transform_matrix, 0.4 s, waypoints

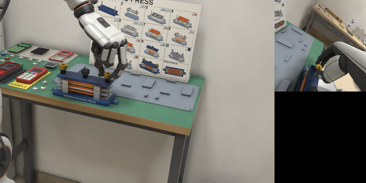R 555 -87 101, 0 0 -100, -11 -99 0, 18, tips 18 46 176, 34 86 178, 9 85 178, -14 61 79, -31 60 72. Base. Camera -388 -464 523, 87 25 -43, 32 -94 9
matrix: 0.993 -0.114 -0.004 0.555 -0.114 -0.993 -0.001 -0.087 -0.004 0.002 -1.000 0.101; gripper: 0.018; thumb: 0.018 0.046 0.176; index: 0.034 0.086 0.178; middle: 0.009 0.085 0.178; ring: -0.014 0.061 0.079; little: -0.031 0.060 0.072
base: 0.000 0.000 0.000

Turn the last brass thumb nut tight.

matrix: 0.916 -0.401 -0.003 0.554 -0.401 -0.916 -0.003 -0.087 -0.002 0.004 -1.000 0.102; gripper: 0.003; thumb: 0.031 0.074 0.167; index: 0.031 0.072 0.173; middle: 0.008 0.071 0.172; ring: -0.015 0.061 0.079; little: -0.030 0.059 0.072
